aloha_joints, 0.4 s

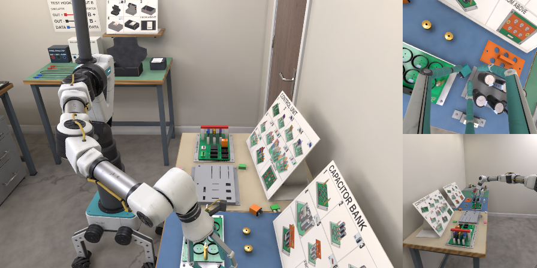R joints 99 71 -105 39 -67 64 -126, 639 -725 63, 39 0 -92, 0 -100 0, 44, tips 0 -28 199, 25 14 200, -25 14 200. Torso joints 287. Base. Camera 651 -1263 799, -10 86 -51, 99 10 -2
[1.726, 1.233, -1.830, 0.680, -1.174, 1.120, -2.197, 0.25, 0.000, -0.028, 0.199, 0.025, 0.014, 0.200, -0.025, 0.014, 0.200, 0.287, 0.000, 0.000, 0.000]

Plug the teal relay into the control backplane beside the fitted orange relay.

[1.631, 1.163, -1.814, 0.575, -1.100, 1.089, -2.254, 0.25, 0.000, -0.029, 0.199, 0.024, 0.015, 0.200, -0.024, 0.015, 0.200, 0.287, 0.000, 0.000, 0.000]
